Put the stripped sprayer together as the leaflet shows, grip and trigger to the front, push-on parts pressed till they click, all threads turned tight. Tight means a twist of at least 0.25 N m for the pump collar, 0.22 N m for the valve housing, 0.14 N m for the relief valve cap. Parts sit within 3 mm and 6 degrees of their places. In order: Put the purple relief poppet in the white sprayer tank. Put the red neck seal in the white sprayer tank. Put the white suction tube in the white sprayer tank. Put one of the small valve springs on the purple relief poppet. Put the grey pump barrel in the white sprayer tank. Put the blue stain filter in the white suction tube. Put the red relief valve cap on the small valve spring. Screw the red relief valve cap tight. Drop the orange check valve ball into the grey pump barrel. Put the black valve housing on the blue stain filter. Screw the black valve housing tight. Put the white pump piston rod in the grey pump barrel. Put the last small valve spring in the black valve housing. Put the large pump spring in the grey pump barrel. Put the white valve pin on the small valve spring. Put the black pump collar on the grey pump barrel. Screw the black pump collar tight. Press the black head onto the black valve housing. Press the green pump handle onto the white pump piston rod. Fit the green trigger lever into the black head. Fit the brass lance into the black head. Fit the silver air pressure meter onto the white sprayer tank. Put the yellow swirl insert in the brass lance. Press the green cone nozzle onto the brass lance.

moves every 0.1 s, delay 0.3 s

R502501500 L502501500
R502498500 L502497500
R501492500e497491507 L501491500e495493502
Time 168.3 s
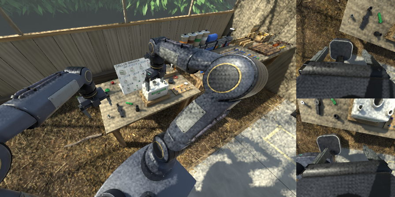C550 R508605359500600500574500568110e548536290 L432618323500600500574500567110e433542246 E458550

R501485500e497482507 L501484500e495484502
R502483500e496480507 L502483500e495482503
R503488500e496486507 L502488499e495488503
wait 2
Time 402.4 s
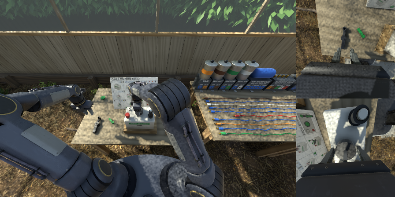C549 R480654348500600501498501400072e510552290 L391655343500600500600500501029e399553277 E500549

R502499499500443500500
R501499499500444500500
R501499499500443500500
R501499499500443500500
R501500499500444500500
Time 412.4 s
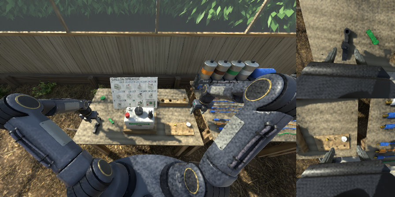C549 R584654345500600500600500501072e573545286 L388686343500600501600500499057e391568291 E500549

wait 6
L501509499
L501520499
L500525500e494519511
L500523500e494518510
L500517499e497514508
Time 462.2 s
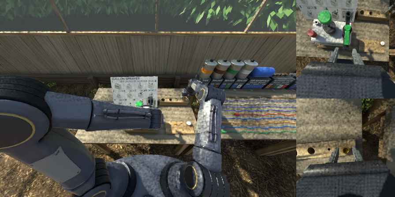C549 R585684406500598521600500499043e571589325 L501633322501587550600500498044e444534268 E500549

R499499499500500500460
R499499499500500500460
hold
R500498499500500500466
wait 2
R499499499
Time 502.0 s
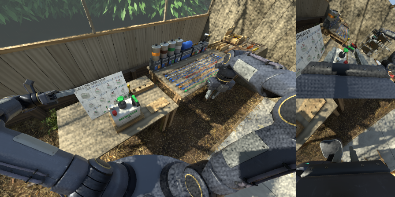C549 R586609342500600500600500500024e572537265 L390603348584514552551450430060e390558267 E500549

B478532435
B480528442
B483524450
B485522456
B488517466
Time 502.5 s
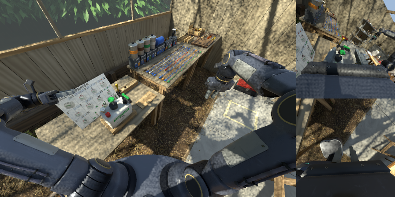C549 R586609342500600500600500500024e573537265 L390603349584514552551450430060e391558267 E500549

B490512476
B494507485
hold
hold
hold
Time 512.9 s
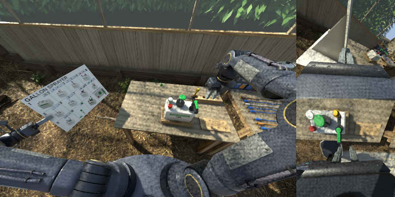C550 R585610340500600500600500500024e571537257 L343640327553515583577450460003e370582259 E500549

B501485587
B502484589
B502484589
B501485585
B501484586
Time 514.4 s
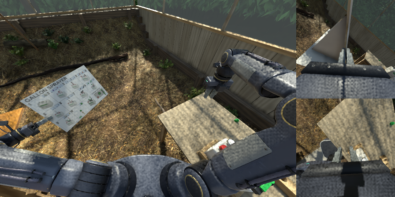C549 R582609341500600500600500500024e567537260 L340640328553515583577450461003e366585261 E500549

B500490557
B500490555
B500491550
B500493546
B500494543
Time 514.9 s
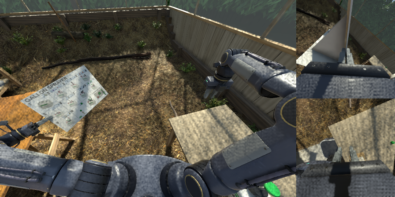C549 R583609342500600500600500500024e568537262 L340640329553515583577450460003e367585261 E500549

B500494540
B501493535
B501493530
B500494526
B500496521
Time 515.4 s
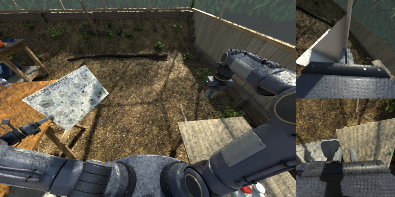C549 R585609344500600500600500500024e570537267 L342641331553515583577450461003e370583263 E500549

B500497517
B500498513
B500498509
hold
hold
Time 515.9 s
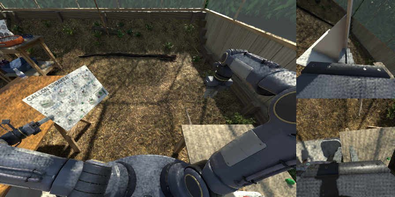C549 R584609344500600500600500500024e570537268 L342641331553515583577449461003e370584262 E500549

hold
hold
R518510486501506499526 L501498499
R535521473501512499500
R544525467502515499500
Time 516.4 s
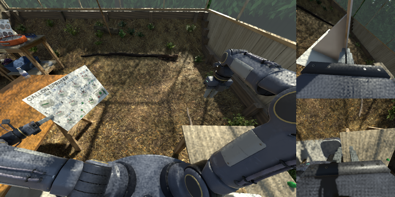C549 R584609344500600500600500500024e570537268 L342641331553515583577449460003e370584262 E500549

R544525467502516499500
R542524468502515498500
R543525467501515498500
R542525468501515498500
R543525467501515498500
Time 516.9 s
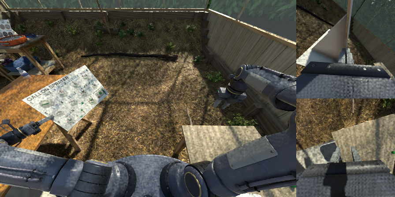C549 R602620331502600502597498478043e574537261 L342641331553515583577450460003e370584262 E500549

R543525467502515498500
R543525467502515499500
R543525467502515499500
R543524468502515498500
R542524468501515498500 L501498499
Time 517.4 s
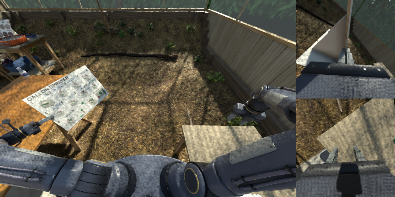C549 R624633314506600504588496452050e576537259 L342641332553515583577449460003e370584262 E500549

R542525467501515498500
R543526467502515498500
R542525468502514498500
R542524468502514498500
R542525467501515498500
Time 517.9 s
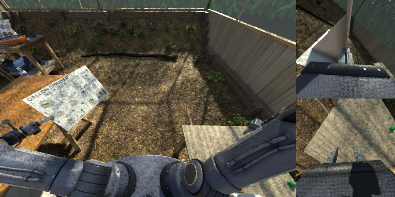C549 R647647297510599504571496430050e582542269 L342641331553515583577449460003e370584262 E500549

R542525467501515498500
R542525468502515498500
R542525468502515498500
R542525467502515498500
R541525468502515498500
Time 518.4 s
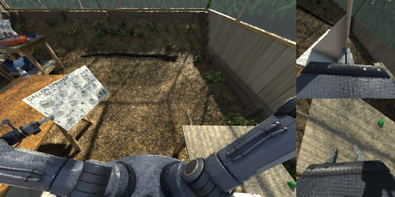C549 R668660281514599503550496413050e596553277 L342641331553515583577450460003e369584262 E500549

R542525467502515498500
R541525468502515498500
R541524468501515498500
R542525468501515498500
R541524469502514498500
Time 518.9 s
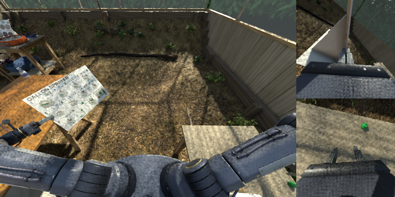C549 R690673264518598502524498403050e614572276 L342641331553515583577450460003e369584262 E500549

R534521473502511498500
R527516479501506499500
R516509489500503499500
R507503495
R502499499
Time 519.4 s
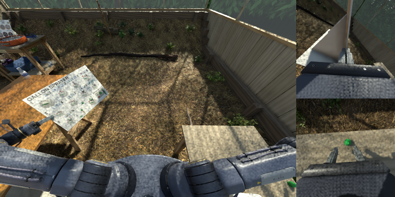C549 R710686249520598500500500400050e627596266 L342641332553515583577450460003e369584262 E500549

hold
hold
hold
hold
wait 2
R499500500
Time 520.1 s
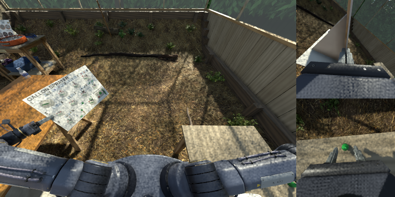C549 R713687246521598500499500400050e629603262 L342641332553515583577450460003e369584262 E500549

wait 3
R499509500
R498519501500499500500
R498525501
R500522500
R500517500
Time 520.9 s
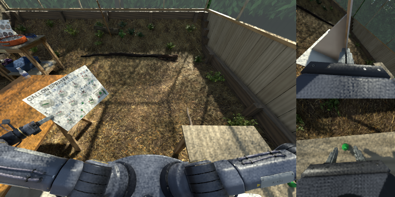C549 R713688247521598500499500400050e630603262 L342641332553515583577450460003e369584262 E500549

R500511500
R500505500
hold
hold
R500500499500500500460
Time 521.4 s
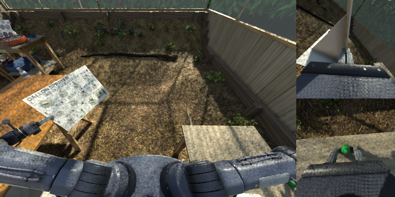C549 R712699247521598500500500400050e630610262 L342641332553515583577450460003e369584262 E500549

R500500499500500500460
R500500499500500500460
hold
R500499500500500500460
R500499500500500500468
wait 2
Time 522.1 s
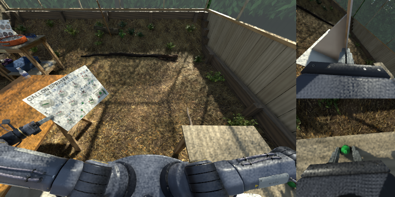C549 R712699247521598500500500400032e630610261 L342641332553515583577450460003e369584262 E500549

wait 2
R489491506501497500500e496481513
R476482514501492500500
R464477521500489500500
R457479524499487501500
R454479526500486501500
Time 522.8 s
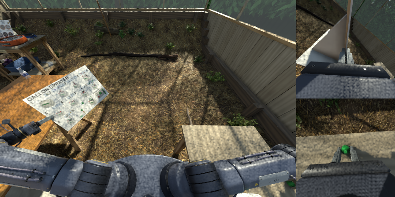C549 R709697249521598501503501400027e630608263 L342641332553515583577450460003e369584262 E500549

R453479526500485501500
R453479527500485501500
R454480526500486501500
R454480526500486500500
R454480526500486500500
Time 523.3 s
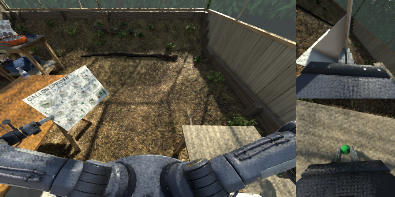C549 R687686262520598506528500404027e619580273 L342641332553515583577450461003e369584262 E500549

R455480526500486501500
R454479526500485501500
R455479526500485501500
R455480525500486501500
R455480526500486501500
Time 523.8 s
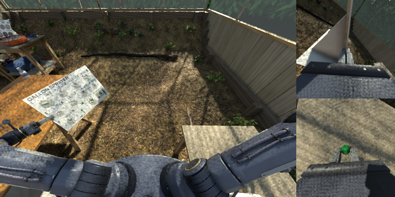C549 R662675277518598511552500414027e604559274 L342641331553515583577450461003e369584262 E500549

R455480526500486500500
R454479526500486500500
R455480525500486501500
R454479526500485501500
R455480526500486500500
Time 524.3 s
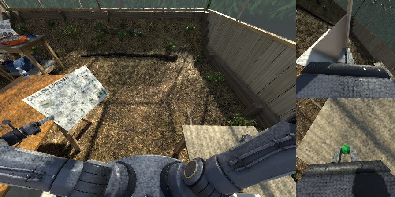C549 R638664291515598515572499431027e588544268 L342641331553515583577450461003e370584262 E500549

R455480526500486500500
R454479526500485501500
R455479526500485501500
R455479526500486501500
R455480526500486500500
